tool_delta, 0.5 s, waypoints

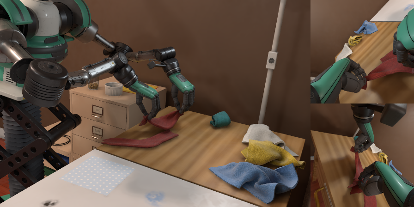R 0 422 1089, 7 100 0, 99 -7 7, 0, tips 16 44 122, 21 58 125, 4 55 124, -12 53 121, -28 54 109. L 123 423 1170, 0 100 0, -75 0 66, 0, tips 16 -44 122, 22 -58 125, 4 -55 124, -12 -52 122, -28 -54 109. Base. Camera 670, 2 33 94, 100 -7 0

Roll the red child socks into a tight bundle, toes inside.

R460465498500500506500t501509497i499492497m500498499r500501500l500500500 L552482499500500511501t501492497i499509497m500501499r500500500l500500500 B500500500
